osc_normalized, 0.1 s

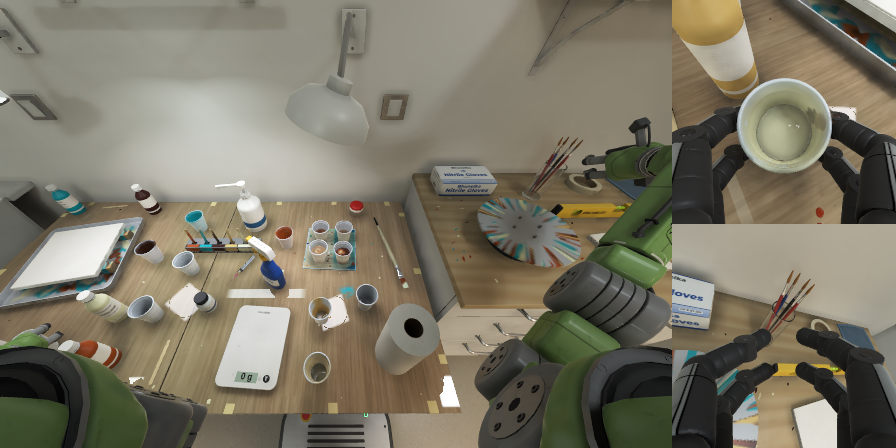R 625 -701 422, 79 -36 -50, -10 -88 47, 22, tips 18 -19 146, 18 19 146, -18 19 146, -18 -19 146. L 279 856 48, 35 61 -71, 87 -50 0, 47, tips 19 32 146, 18 -31 147, -18 -29 146, -18 29 147. Base. Head 0 48. Camera 111 0 752, 67 0 -74, 0 -100 0

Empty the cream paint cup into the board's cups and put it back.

[0.000, 0.003, 0.001, 0.000, 0.000, 0.000, 0.66, 0.000, 0.000, 0.000, 0.000, 0.000, 0.000, 0.000, 0.000, 0.000, 0.000, 0.000, 0.000, 0.006, -0.004, 0.097, 0.000, 0.000, 0.000, 0.49, 0.000, 0.000, 0.000, 0.000, 0.000, 0.000, 0.000, 0.000, 0.000, 0.000, 0.000, 0.000, 0.000, 0.000, 0.000, 0.000, 0.000]
